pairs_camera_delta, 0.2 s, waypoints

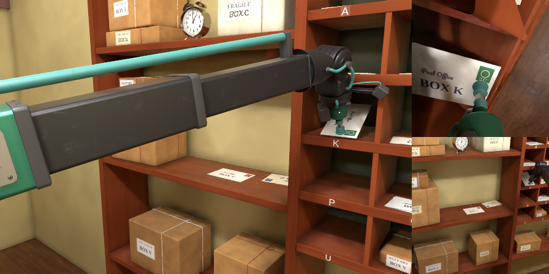R 327 -10 802, 34 76 56, -8 61 -79, 0. Camera 1314, -1 -98 -19

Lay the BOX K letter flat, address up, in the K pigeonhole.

position x=+2 y=+1 z=+4 rotation rx=-0.1 ry=-0.1 rz=+0.1
